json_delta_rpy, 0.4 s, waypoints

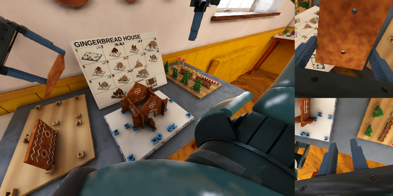R 351 -391 291, 0 1 -100, 50 -87 -1, 24. L 472 45 239, 0 -68 -73, -1 73 -68, 93. Base. Head -32 43. Camera 99 -44 363, 62 -39 -68, -53 -85 0

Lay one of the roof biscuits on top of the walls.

{"right": {"position": {"x": 0.0, "y": 0.1, "z": 0.3}}, "left": {"position": {"x": -4.1, "y": -2.8, "z": 4.8}, "rotation": {"roll": -1.4, "pitch": -0.5, "yaw": -0.8}, "grip": 0.82}, "base": {"forward": -0.2, "left": -0.3, "turn_left": 0.0}}
